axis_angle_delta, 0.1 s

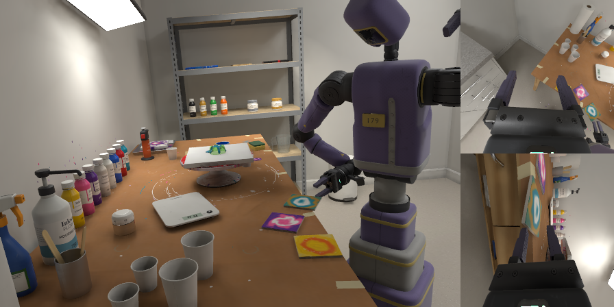R 128 -185 24, 94 -26 -21, 20 -6 98, 31. L 367 234 481, 85 -21 -49, -25 -97 -2, 68. Camera 1080 332 448, -70 -67 -25, -67 74 -8

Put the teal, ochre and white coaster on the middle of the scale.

right position: 0.0 0.1 -1.4; rotation: -0.27 -0.94 0.19 7.7
left position: 0.0 0.0 0.0; rotation: 0.26 -0.96 -0.10 0.1
